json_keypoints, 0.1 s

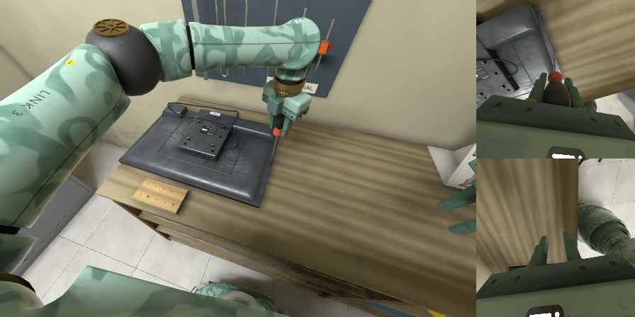R 354 -328 968, -1 1 -100, -100 0 1, 30. L 568 -27 920, 2 -3 -100, -64 -77 1, 35. Base. Head 11 53. Camera 182 15 1263, 59 12 -80, 20 -98 0
{"right": {"points": [354.8, -329.1, 1087.8, 379.1, -328.2, 967.7, 329.3, -328.3, 968.0]}, "left": {"points": [565.1, -22.6, 1040.2, 550.0, -47.5, 920.6, 585.2, -5.7, 919.9]}, "base": [0.0, 0.0, 0.000], "head": [0.200, 0.921]}

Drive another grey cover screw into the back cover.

{"right": {"points": [355.4, -329.0, 1087.8, 379.6, -328.1, 967.6, 329.8, -328.2, 967.9]}, "left": {"points": [568.5, -22.3, 1034.6, 558.0, -30.1, 914.9, 576.9, -23.6, 914.5]}, "base": [0.1, -0.2, 0.000]}
